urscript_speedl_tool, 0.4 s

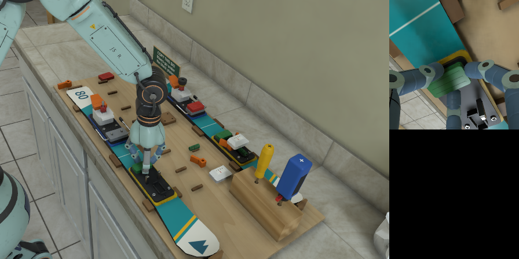R -45 699 711, -1 100 -1, 92 1 -39, 30, tips 0 -22 146, 20 11 146, -21 12 146. Base. Camera 750, 8 62 78, 99 -13 0

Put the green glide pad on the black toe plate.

speedl(in_tool([0.000, 0.001, 0.001, 0.00, 0.00, 0.00]), a=5)
rq_move(192)
set_thumb([0.000, -0.021, 0.005])
set_index([0.018, 0.010, 0.005])
set_middle([-0.019, 0.015, 0.007])
set_base([0.000, 0.000, 0.000])
